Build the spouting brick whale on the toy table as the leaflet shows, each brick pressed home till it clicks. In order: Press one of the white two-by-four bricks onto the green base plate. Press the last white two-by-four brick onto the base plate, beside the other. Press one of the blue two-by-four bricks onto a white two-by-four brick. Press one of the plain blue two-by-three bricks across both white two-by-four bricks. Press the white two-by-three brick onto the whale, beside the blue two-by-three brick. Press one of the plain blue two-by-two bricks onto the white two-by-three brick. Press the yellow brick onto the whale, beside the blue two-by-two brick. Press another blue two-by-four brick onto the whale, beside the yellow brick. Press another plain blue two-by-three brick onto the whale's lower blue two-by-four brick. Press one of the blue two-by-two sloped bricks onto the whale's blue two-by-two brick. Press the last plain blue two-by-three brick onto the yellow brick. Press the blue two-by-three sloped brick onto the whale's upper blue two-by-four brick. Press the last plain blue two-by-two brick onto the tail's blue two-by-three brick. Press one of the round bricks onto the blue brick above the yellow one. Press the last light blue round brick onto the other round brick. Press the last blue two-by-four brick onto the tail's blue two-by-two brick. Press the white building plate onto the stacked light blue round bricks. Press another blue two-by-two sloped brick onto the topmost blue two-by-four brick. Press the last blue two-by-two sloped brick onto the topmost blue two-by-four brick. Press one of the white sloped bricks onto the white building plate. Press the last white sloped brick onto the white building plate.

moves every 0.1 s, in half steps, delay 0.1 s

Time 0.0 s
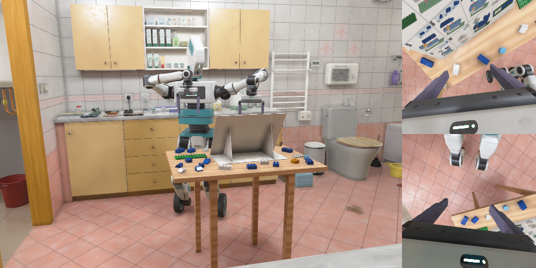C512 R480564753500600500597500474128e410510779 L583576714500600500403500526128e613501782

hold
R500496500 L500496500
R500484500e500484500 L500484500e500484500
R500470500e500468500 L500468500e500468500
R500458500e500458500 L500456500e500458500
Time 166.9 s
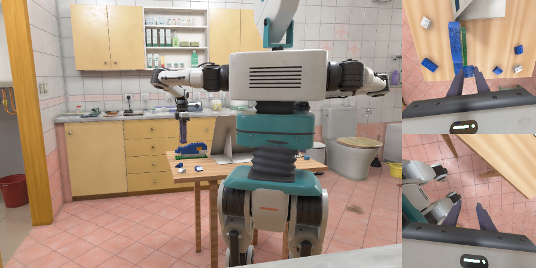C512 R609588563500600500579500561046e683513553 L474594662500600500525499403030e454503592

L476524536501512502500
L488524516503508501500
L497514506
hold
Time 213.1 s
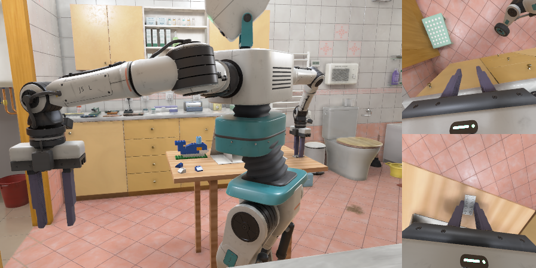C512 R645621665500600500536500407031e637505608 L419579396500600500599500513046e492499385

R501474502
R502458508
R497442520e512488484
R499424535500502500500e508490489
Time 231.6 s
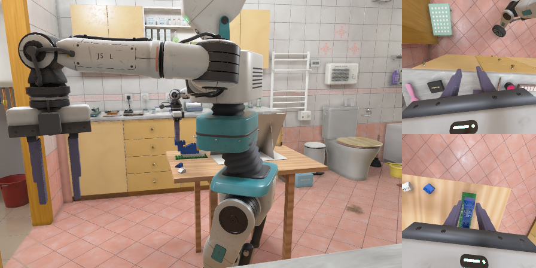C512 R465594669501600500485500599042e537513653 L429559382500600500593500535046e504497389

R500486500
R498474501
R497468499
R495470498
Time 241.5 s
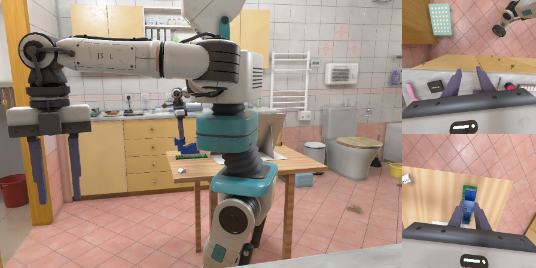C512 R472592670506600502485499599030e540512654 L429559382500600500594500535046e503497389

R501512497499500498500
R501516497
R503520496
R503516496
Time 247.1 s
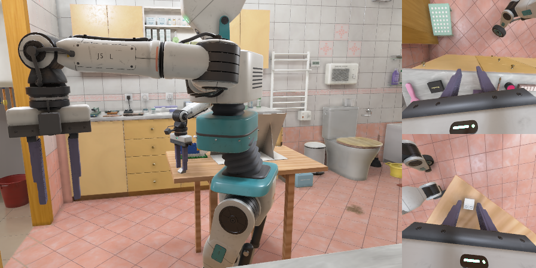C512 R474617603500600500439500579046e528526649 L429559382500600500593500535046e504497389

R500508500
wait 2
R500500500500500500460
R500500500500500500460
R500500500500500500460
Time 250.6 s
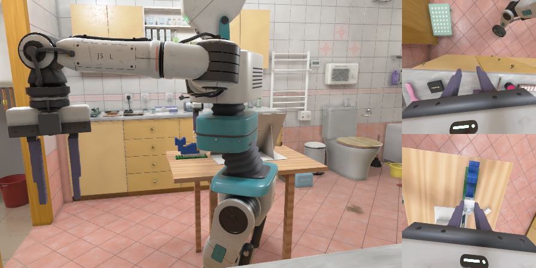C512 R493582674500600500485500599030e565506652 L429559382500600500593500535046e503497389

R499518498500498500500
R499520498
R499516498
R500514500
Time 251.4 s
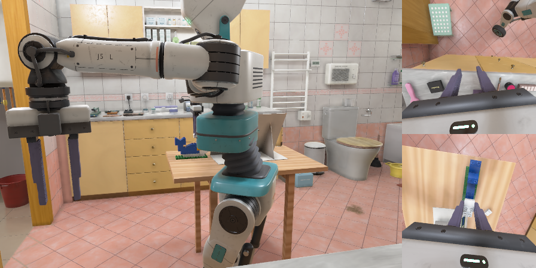C512 R493586673500600500484500599030e564507652 L429559382500600500594500535046e503497389

hold
R503526498
R503528498496500500500
R503530498
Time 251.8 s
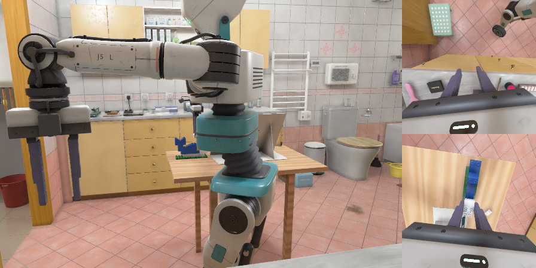C512 R493586673501600501485500599030e564507652 L429559382500600500594500535046e503497389

hold
hold
R502512499497500499500
R500498500498500501500
R501494502
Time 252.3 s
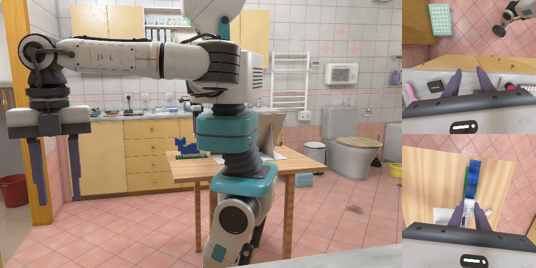C512 R493586673501600500485500599030e564507652 L429559382500600500593500535046e504497389

hold
R500502500
R500510500
R500514500
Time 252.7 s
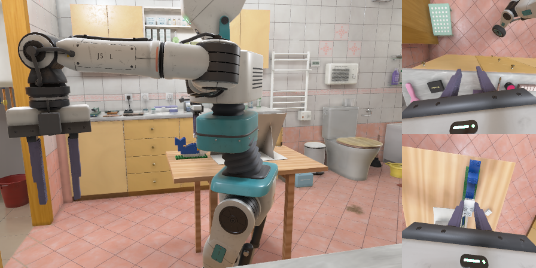C512 R493586674500600500485500599030e564507652 L429559382500600500593500535046e504497389

R502516499499500498500
R503522498
R503526498
R503524498
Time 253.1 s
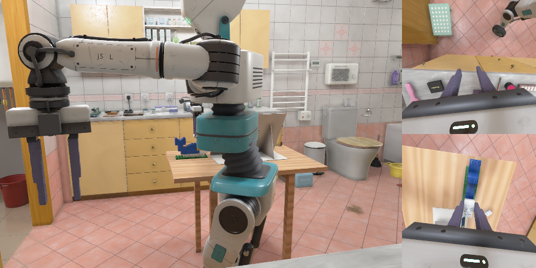C512 R493587674500600500485500599030e564507652 L429559382500600500594500535046e504497389

hold
hold
R502512499
R500502500500500500516
R500500500
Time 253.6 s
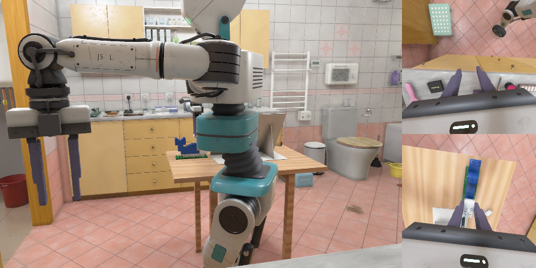C512 R493587674500600500485500599030e564508652 L429559382500600500594500535046e504497389

hold
hold
hold
hold
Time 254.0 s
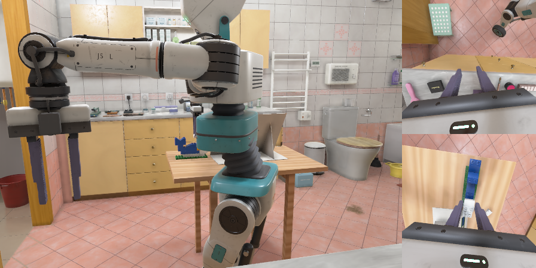C512 R493587674500600501485500599046e564508652 L429559382500600500593500535046e503497389

R500498500
R500488500
R500478500
R505472502
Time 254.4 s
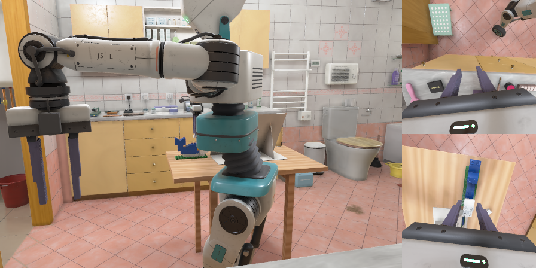C512 R493585674500600500485500599046e564507652 L429559382500600500593500535046e503497389

R515474503500498500500
R536486507500490500500
R555504517500480500500
R567530534500464500500
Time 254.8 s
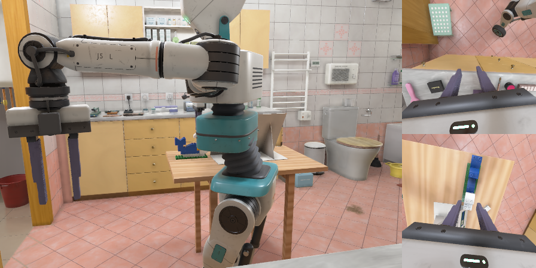C512 R499581675500600501479499598046e568506651 L429559382500600500594500535046e503497389

R566550548499450498500
R552568565499442498500
R535578579500438500500
R508576585500438500500
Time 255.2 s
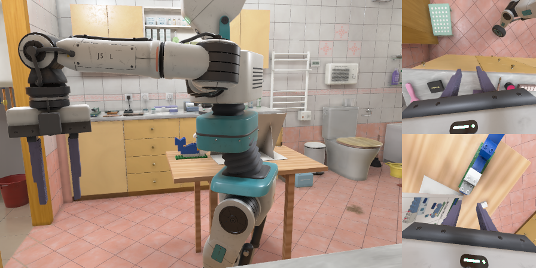C512 R512593687500600500444500583046e574505649 L429559382500600500593500535046e504497389

R488570582500440500500e427532517
R478558567500450500500e423528513
R474542551503462501500
R478530530503474501500
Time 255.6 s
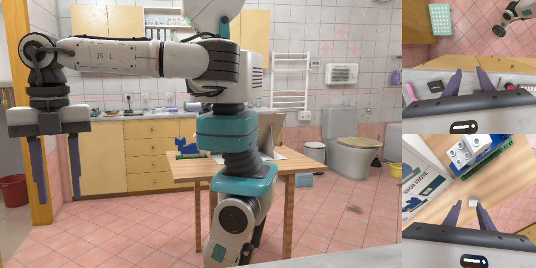C512 R510608703500600499416501554046e560511653 L429559382500600500593500535046e503497389

R485522515502484499500
R492510507502492499500
hold
hold
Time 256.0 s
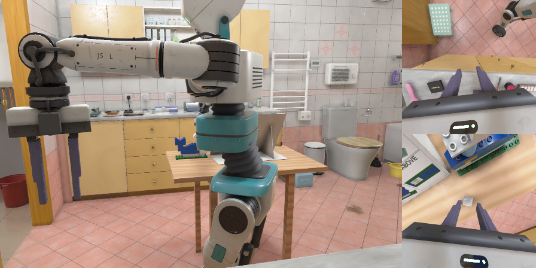C512 R507611706501600500411501545046e552515653 L429559382500600500594500535046e504497389

R503510498501502502500
R508522498
R506530499500502500500
R500530500
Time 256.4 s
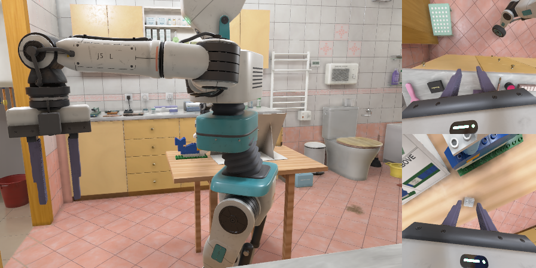C512 R508614706500600500411500546046e552515653 L429559382500600500594500535046e503497389

R499524498
R500516500500500500460
R500508500500500500460
R498502501500500500460
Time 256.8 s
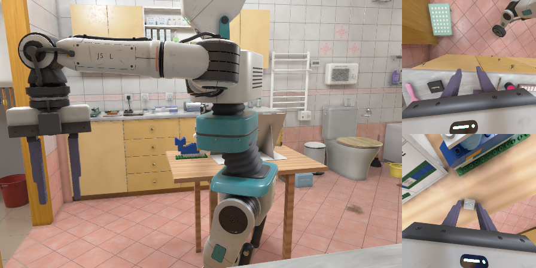C512 R509619706500600500411500546046e550518653 L429559382500600500593500535046e504497389

R499500498500500500460
R500500500500500500490
R500500500500500500490
R500498500500500500490
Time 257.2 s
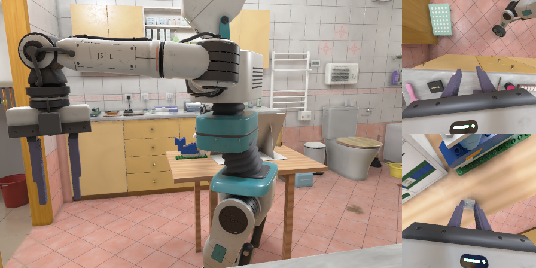C512 R508619706500600500411500546030e550518653 L429559382500600500593500535046e504497389

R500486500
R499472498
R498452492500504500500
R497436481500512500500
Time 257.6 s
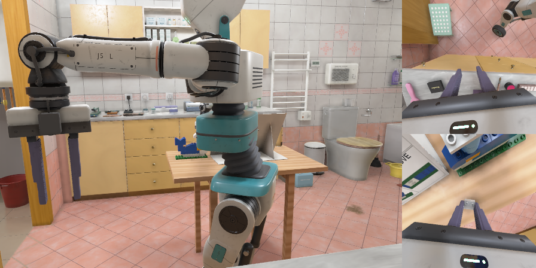C512 R508615705500600500411500546030e551516653 L429559382500600500593500535046e504497389

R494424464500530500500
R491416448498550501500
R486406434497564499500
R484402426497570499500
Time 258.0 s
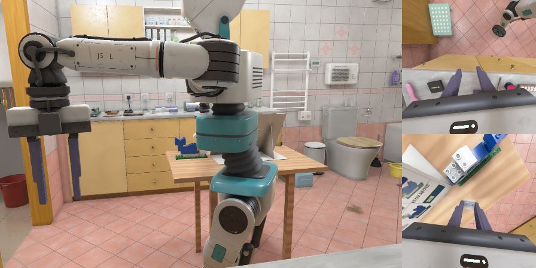C512 R506597696500600501428499569031e562509653 L429559382500600500594500535046e504497389

R484410426497568499500
R486424430497562499500
R488450438497548499500
R491476450497536499500
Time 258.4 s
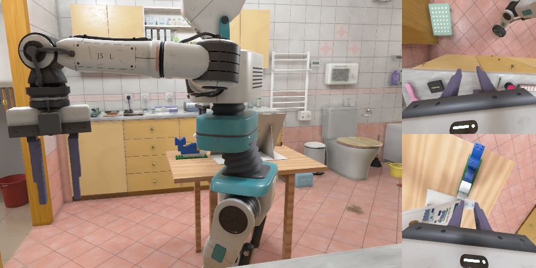C512 R503579681500600501468499595030e571504650 L429559382500600500594500535046e504497389

R494498469498524501500
R496512484500516500500
R497512495
hold
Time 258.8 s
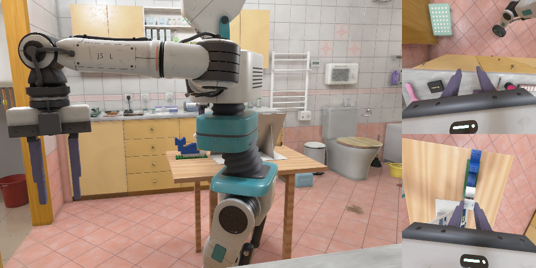C512 R502579675500600500485500599030e572504650 L429559382500600500593500535046e504497389

R500502500
hold
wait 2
R502512499
R502524499
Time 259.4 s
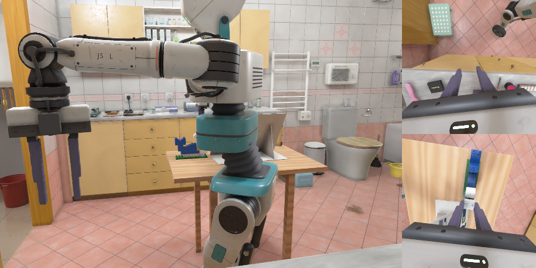C512 R502579675500600500485500599030e572504650 L429559382500600500593500535046e504497389

R500528500
R497524499
R497520499
R498518501
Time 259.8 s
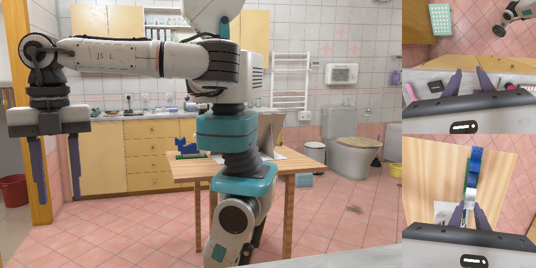C512 R502585675500600500485500599030e571505650 L429559382500600500594500535046e504497389

R500514500
R499512498498500501500
R499516498
R501520497
